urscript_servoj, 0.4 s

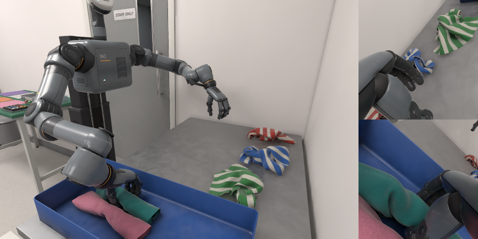R joints 22 43 -3 69 85 -96 -94, 520 -392 823, 2 9 -100, -2 100 9, 32, tips 17 21 123, 26 70 125, 6 68 124, -14 68 121. L joints 51 59 -58 107 50 -56 40, 633 141 969, 1 0 -100, -93 38 -1, 44, tips 17 -16 124, 26 -77 124, 6 -77 125, -15 -77 121. Torso joints 693. Base. Camera 920 -754 1260, -45 83 -32, 88 48 0
servoj([0.3757, 0.7581, -0.0573, 1.1971, 1.4793, -1.6735, -1.6387]) # right
rq_move(171) # right
set_thumb([0.017, 0.021, 0.123]) # right
set_index([0.026, 0.070, 0.125]) # right
set_middle([0.006, 0.068, 0.124]) # right
set_ring([-0.014, 0.068, 0.121]) # right
servoj([0.8821, 1.0274, -1.0056, 1.8629, 0.8777, -0.9856, 0.7041]) # left
rq_move(137) # left
set_thumb([0.017, -0.016, 0.124]) # left
set_index([0.026, -0.077, 0.124]) # left
set_middle([0.006, -0.077, 0.125]) # left
set_ring([-0.015, -0.077, 0.121]) # left
set_torso([0.693])
set_base([0.000, 0.000, 0.0000])

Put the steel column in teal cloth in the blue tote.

servoj([0.3804, 0.7581, -0.0686, 1.2026, 1.4675, -1.6737, -1.6223]) # right
rq_move(155) # right
set_thumb([0.017, 0.019, 0.124]) # right
set_index([0.026, 0.074, 0.125]) # right
set_middle([0.006, 0.074, 0.125]) # right
set_ring([-0.015, 0.074, 0.121]) # right
set_thumb([0.017, -0.017, 0.124]) # left
set_base([0.000, 0.000, -0.0002])
